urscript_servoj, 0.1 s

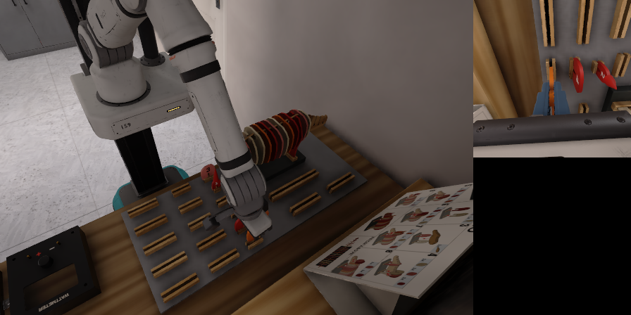R joints -7 50 97 18 33 81, 619 112 876, -1 17 -98, -100 -2 0, 5. Torso joints 591. Base. Camera 853 -107 1495, -55 38 -74, 55 84 3
servoj([-0.1297, 0.8797, 1.6878, 0.3201, 0.5812, 1.4158])
rq_move(242)
set_torso([0.591])
set_base([0.000, 0.000, 0.0000])

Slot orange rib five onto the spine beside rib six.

servoj([-0.1626, 0.8148, 1.7049, 0.2939, 0.6424, 1.3577])
rq_move(255)
